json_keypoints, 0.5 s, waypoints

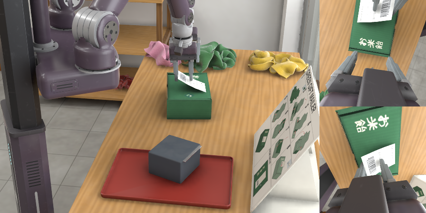R 432 39 122, 4 -2 -100, 93 -37 5, 42. L 497 177 127, -15 -39 -91, -93 37 0, 88. Base. Camera -286 -1562 896, 32 83 -45, 93 -37 0
{"right": {"points": [427.1, 41.4, 242.1, 403.2, 50.3, 120.8, 460.6, 27.2, 123.6]}, "left": {"points": [515.1, 224.1, 235.4, 446.8, 196.8, 126.4, 546.7, 156.8, 126.9]}, "base": [0.0, 0.0, 0.000]}

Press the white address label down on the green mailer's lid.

{"right": {"points": [427.2, 41.3, 242.2, 392.1, 55.0, 120.4, 471.8, 22.9, 124.2]}, "left": {"points": [515.4, 224.1, 235.3, 447.0, 196.8, 126.4, 546.9, 156.9, 126.8]}, "base": [0.0, 0.1, 0.000]}
